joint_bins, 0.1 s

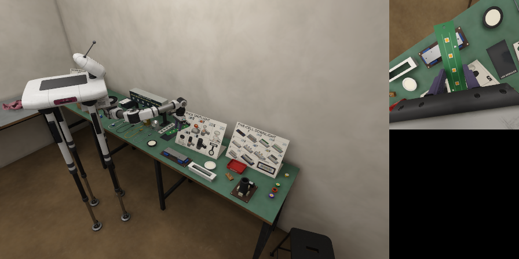R joints 73 105 -89 80 -76 105 -4, 689 -318 230, -20 -5 -98, -20 98 0, 41. Torso joints 676. Base. Camera 201 -1719 1247, 34 75 -57, 91 -41 0

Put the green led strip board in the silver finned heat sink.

134 130 118 128 135 119 145 72 129 128 128 128
